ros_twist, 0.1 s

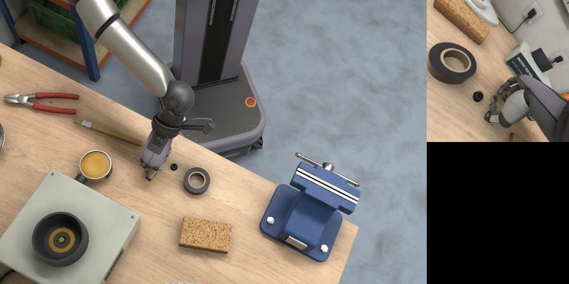R 470 -362 2, 0 0 -100, 69 -73 0, 13, tips 14 21 90, 14 58 92, 5 36 62, -9 34 55. Camera 827 -460 1002, -35 22 -91, 31 94 11

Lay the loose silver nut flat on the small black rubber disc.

twist: {linear: {x: 0.004, y: -0.001, z: -0.028}, angular: {x: 0.00, y: 0.00, z: 0.00}}
gripper: {position: 0.013}
thumb: {thumb_x: 0.000, thumb_y: 0.000, thumb_z: 0.000}
index: {index_x: 0.000, index_y: 0.000, index_z: 0.000}
middle: {middle_x: 0.000, middle_y: 0.000, middle_z: 0.000}
ring: {ring_x: 0.000, ring_y: 0.000, ring_z: 0.000}
